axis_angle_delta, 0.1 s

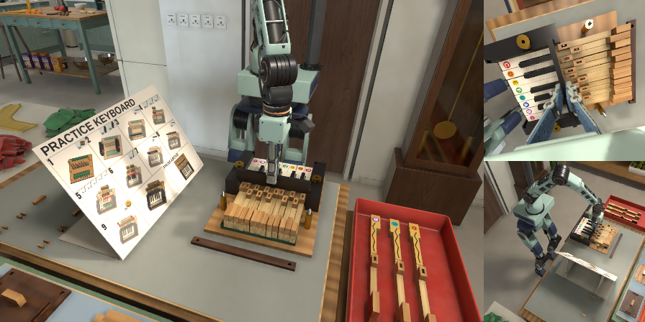R 481 148 105, 0 1 -100, 100 4 0, 9. Base. Camera 1144 308 579, -79 -30 -54, -35 94 0

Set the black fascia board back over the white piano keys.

position: 0.0 0.0 -0.4; gripper: 0.0
